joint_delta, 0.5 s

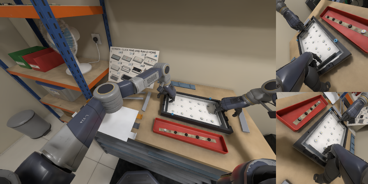R joints 84 80 -75 68 97 -91 -87, 416 -537 41, 3 -29 -96, 38 89 -25, 47, tips 15 4 124, 15 88 124, 6 44 74, -10 40 66, -21 39 60. L joints -26 90 -83 23 100 -75 -66, 542 -202 48, 21 19 -96, 30 92 25, 46, tips 15 -4 123, 16 -87 124, 6 -44 74, -10 -40 66, -21 -39 59. Torso joints 496. Base. Camera 117 -6 516, 73 -2 -68, -3 -100 0

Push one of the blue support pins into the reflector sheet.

R496537503511528492538501t500500500i500501501m500500500r500500500l500500500 L490531484488523478506501t500499500i500498500m500500500r500500500l500500500 B500500500
